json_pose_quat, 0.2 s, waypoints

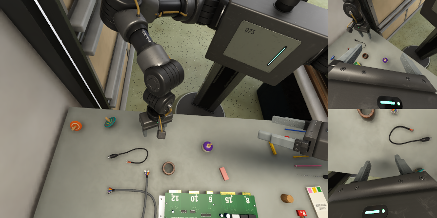R 560 -235 110, 16 4 -99, 73 -67 9, 69. L 478 72 338, -17 -77 -61, -80 47 -37, 110. Camera 749 -168 724, -43 -11 -90, -42 90 9
{"right": {"position": [0.560, -0.235, 0.110], "rotation": [0.012, 0.911, 0.404, 0.082], "gripper": 0.069}, "left": {"position": [0.478, 0.072, 0.338], "rotation": [0.266, 0.376, -0.816, 0.350], "gripper": 0.110}}

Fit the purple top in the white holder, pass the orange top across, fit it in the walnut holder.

{"right": {"position": [0.576, -0.295, 0.108], "rotation": [0.017, 0.915, 0.393, 0.084]}, "left": {"position": [0.478, 0.072, 0.339]}}
